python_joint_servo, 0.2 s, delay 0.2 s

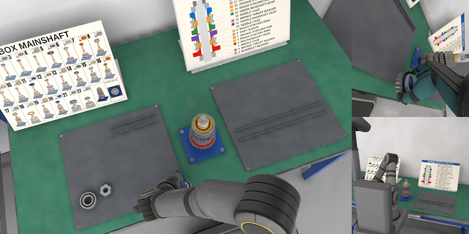R joints -2 22 44 129 -60 61 105, 334 136 54, -26 -26 -93, 90 -41 -14, 38, tips 13 7 105, 13 76 107, 5 38 53. Torso joints 508. Base. Camera 151 165 983, 41 -9 -91, -31 -95 -5
arm.servo_j([-0.040, 0.384, 0.772, 2.253, -1.048, 1.058, 1.839])
arm.gripper.move(0.038)
arm.move_thumb(0.013, 0.007, 0.105)
arm.move_index(0.013, 0.076, 0.107)
arm.move_middle(0.005, 0.038, 0.053)
torso.move(0.508)
base.move(0.000, 0.000, 0.000)

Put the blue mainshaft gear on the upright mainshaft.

arm.servo_j([0.393, 0.095, 0.800, 2.342, -0.533, 0.704, 1.157])
arm.gripper.move(0.023)
arm.move_thumb(0.014, 0.029, 0.102)
arm.move_index(0.014, 0.056, 0.107)
arm.move_middle(0.005, 0.038, 0.052)
